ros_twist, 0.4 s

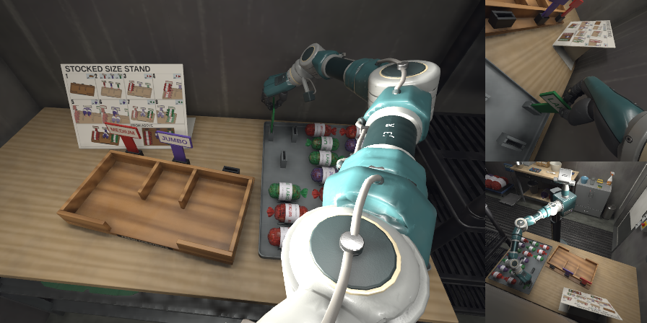R 419 -718 972, 17 -30 -94, 86 52 -1, 1, tips 15 37 124, 23 53 126, 7 53 125, -10 41 58, -21 40 53. Base. Head -55 48. Camera 97 -72 1475, 38 -54 -75, -82 -57 0

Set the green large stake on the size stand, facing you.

twist: {linear: {x: 0.053, y: 0.030, z: 0.122}, angular: {x: 0.00, y: 0.00, z: -0.09}}
gripper: {position: 0.000}
thumb: {thumb_x: 0.000, thumb_y: 0.000, thumb_z: 0.000}
index: {index_x: 0.000, index_y: 0.000, index_z: 0.000}
middle: {middle_x: 0.000, middle_y: 0.000, middle_z: 0.000}
ring: {ring_x: -0.002, ring_y: 0.003, ring_z: -0.003}
little: {little_x: -0.001, little_y: 0.003, little_z: -0.003}
cmd_vel: {linear: {x: 0.000, y: 0.000}, angular: {z: 0.000}}
head: {pan: 0.00, tilt: 0.00}
